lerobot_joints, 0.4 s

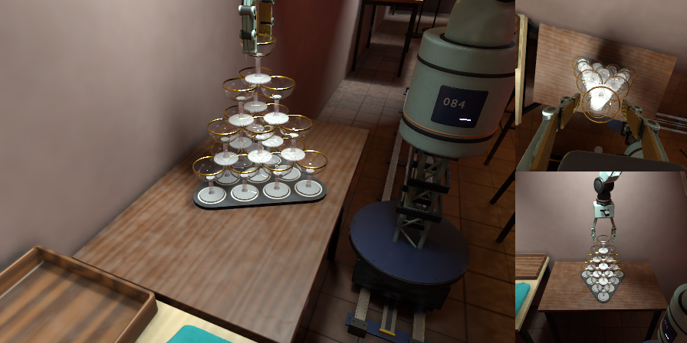R joints 51 28 115 0 38 34, 447 -517 422, 0 0 -100, -100 -8 0, 106. Torso joints 244. Base. Camera 1268 -163 647, -75 -33 -57, -40 92 0
{"j1.pos": 51.0, "j2.pos": 27.8, "j3.pos": 114.7, "j4.pos": -0.2, "j5.pos": 37.6, "j6.pos": 34.4, "grip.pos": 60, "t1.pos": 243.8, "forward.pos": 0.0, "left.pos": 0.0, "turn_left.pos": 0.0}

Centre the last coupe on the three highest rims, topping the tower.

{"j1.pos": 51.0, "j2.pos": 25.0, "j3.pos": 114.0, "j4.pos": -0.2, "j5.pos": 41.1, "j6.pos": 34.4, "grip.pos": 60, "t1.pos": 243.9, "forward.pos": -0.1, "left.pos": 0.0, "turn_left.pos": 0.0}
